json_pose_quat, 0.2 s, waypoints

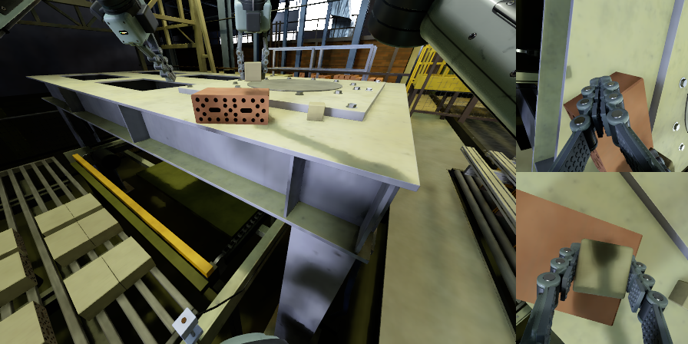R 763 -107 1137, 41 -5 -91, -11 -99 0, 49. L 755 136 1133, 57 -21 -79, 75 -25 61, 0. Camera 156 -16 1170, 82 -15 -55, -17 -98 0
{"right": {"position": [0.763, -0.107, 1.137], "rotation": [0.014, 0.975, -0.055, 0.213], "gripper": 0.049}, "left": {"position": [0.755, 0.136, 1.133], "rotation": [0.265, 0.769, 0.553, 0.182], "gripper": 0.000}}

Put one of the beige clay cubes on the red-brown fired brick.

{"right": {"position": [0.764, -0.105, 1.138], "rotation": [0.014, 0.975, -0.055, 0.216], "gripper": 0.039}, "left": {"position": [0.754, 0.135, 1.133], "rotation": [0.264, 0.766, 0.556, 0.183]}}
